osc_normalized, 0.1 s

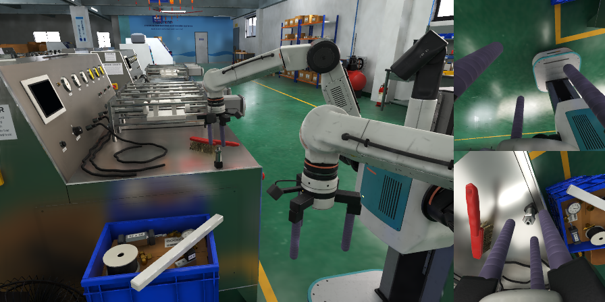R 558 -436 877, -7 -7 -100, -39 92 -4, 50. L 469 208 855, 0 0 -100, 0 -100 0, 116. Camera 752 683 1252, -19 -92 -34, -98 20 -1

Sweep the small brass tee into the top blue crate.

[0.006, -0.013, 0.001, 0.021, -0.033, -0.104, 0.15, 0.000, 0.000, 0.000, 0.000, 0.000, 0.000, -1.00]
